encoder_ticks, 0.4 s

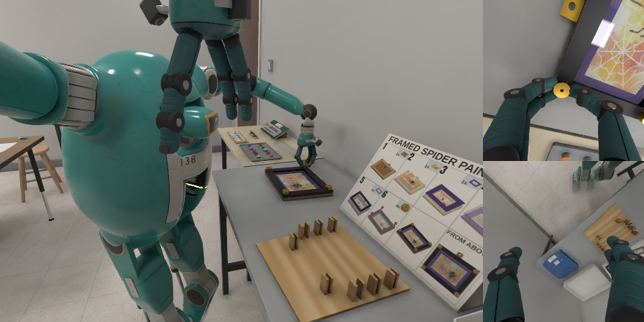R joints 95 80 -48 107 115 -115 -34, 370 -286 1195, 0 0 -100, 0 100 0, 126, tips 0 -75 146, 12 74 147, -12 74 147. L joints 4 87 -20 86 -90 66 -128, 312 599 803, 2 -3 -100, -58 -82 1, 17, tips 0 17 145, 12 -17 146, -12 -17 146. Torso joints 486. Base. Camera 529 -545 1264, -39 84 -37, 91 42 -1
3125,2960,1505,3262,3355,738,1666,126,0,-75,146,12,74,147,-12,74,147,2091,3043,1826,3027,1029,2798,589,17,0,17,145,12,-17,146,-12,-17,146,486,0,0,2048

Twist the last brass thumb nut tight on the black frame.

3131,2964,1509,3264,3358,735,1668,126,0,-75,146,12,74,147,-12,74,147,2076,3043,1850,3033,1023,2801,160,2,0,8,141,12,-12,145,-12,-10,144,484,0,0,2048
